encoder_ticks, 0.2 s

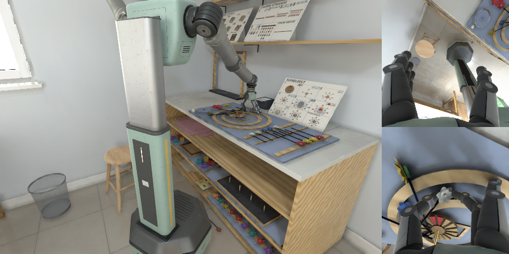R joints 50 2 4 22 1 -73 90, 692 -264 833, 0 3 -100, -8 -100 -3, 25, tips 0 -23 145, 23 90 140, 0 20 146, -23 90 139. L joints 162 52 -139 121 -84 39 -127, 410 331 1315, 0 0 -100, 0 -100 0, 126, tips 0 76 145, 23 -74 147, 0 -74 147, -23 -74 147. Torso joints 888. Base. Camera -782 -694 1308, 77 50 -38, 54 -84 -2
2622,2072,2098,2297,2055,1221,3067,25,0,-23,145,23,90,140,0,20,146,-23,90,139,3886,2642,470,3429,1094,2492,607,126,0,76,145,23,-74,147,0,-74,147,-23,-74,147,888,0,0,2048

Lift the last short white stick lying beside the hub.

2624,2073,2101,2292,2054,1224,3066,10,0,-19,144,23,93,136,0,16,145,-23,94,136,3886,2641,470,3428,1094,2492,607,126,0,76,145,23,-74,147,0,-74,147,-23,-74,147,888,0,0,2048
